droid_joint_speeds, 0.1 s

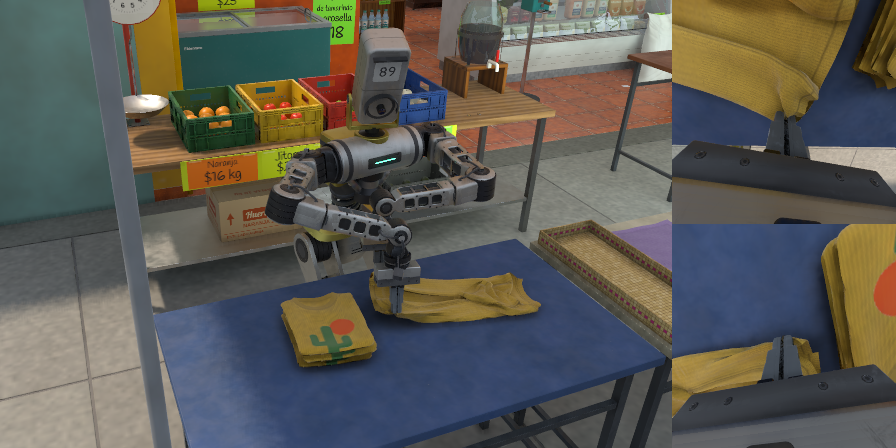R joints 101 45 -112 110 83 -73 -91, 443 -191 72, 15 -6 -99, -38 -92 0, 2. L joints 87 -8 -95 101 -94 86 87, 266 -117 72, 0 0 -100, -38 -92 0, 3. Torso joints 346. Base. Camera 1537 -1096 1091, -73 48 -48, 54 84 2

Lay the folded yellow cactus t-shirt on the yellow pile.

[0.22, 0.17, 0.13, 0.12, 0.19, -0.22, -0.11, 0.97, 0.18, -0.08, 0.24, -0.05, 0.22, 0.18, 0.02, 1.00, -0.001, 0.000, 0.000, 0.00]
